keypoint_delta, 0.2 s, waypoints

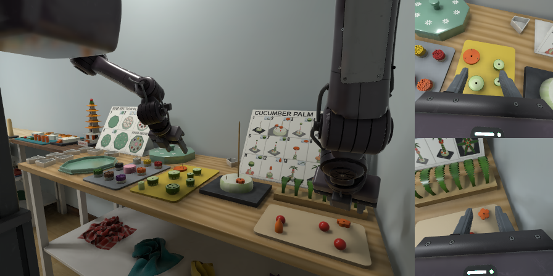R 325 246 482, 44 71 54, 77 0 -63, 44. L -117 190 815, 27 71 66, 93 0 -38, 61. Base. Camera 1095, 0 18 98, 100 0 0

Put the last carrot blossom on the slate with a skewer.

R503508506501500499500500498 L500500500 B500500500
